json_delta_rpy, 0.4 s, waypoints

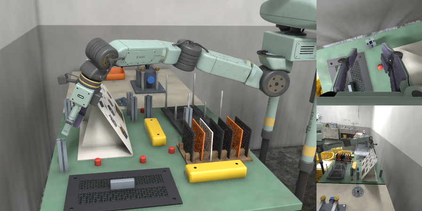R 979 153 165, 42 -11 -90, -26 -96 0, 56. Base. Camera 898 1018 549, -20 -91 -35, -98 21 2

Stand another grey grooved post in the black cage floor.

{"arm": {"position": {"x": 30.7, "y": -13.3, "z": -16.6}, "rotation": {"roll": -0.6, "pitch": -2.1, "yaw": -7.4}}}
